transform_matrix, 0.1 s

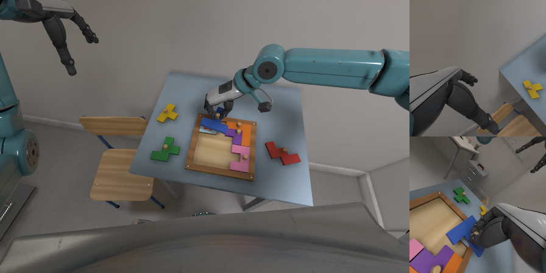R 460 -79 87, 1 -1 -100, 21 98 -1, 5, tips 15 35 125, 21 55 126, 4 56 126. L 530 249 283, 0 0 -100, -99 17 0, 96, tips 15 12 123, 21 -106 124, 4 -106 125. Camera 135 -6 540, 48 -4 -87, -9 -100 0
right matrix: -0.978 0.210 0.007 0.460 0.210 0.978 -0.008 -0.079 -0.009 -0.006 -1.000 0.087; gripper: 0.005; thumb: 0.015 0.035 0.125; index: 0.021 0.055 0.126; middle: 0.004 0.056 0.126
left matrix: -0.169 -0.986 0.002 0.530 -0.986 0.169 -0.003 0.249 0.002 -0.002 -1.000 0.283; gripper: 0.096; thumb: 0.015 0.012 0.123; index: 0.021 -0.106 0.124; middle: 0.004 -0.106 0.125

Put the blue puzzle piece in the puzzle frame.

right matrix: -0.999 0.046 0.000 0.438 0.046 0.999 0.002 -0.091 0.000 0.002 -1.000 0.064; gripper: 0.000; thumb: 0.016 0.044 0.123; index: 0.020 0.048 0.124; middle: 0.004 0.054 0.125
left matrix: -0.169 -0.986 0.002 0.530 -0.986 0.169 -0.002 0.249 0.001 -0.002 -1.000 0.283
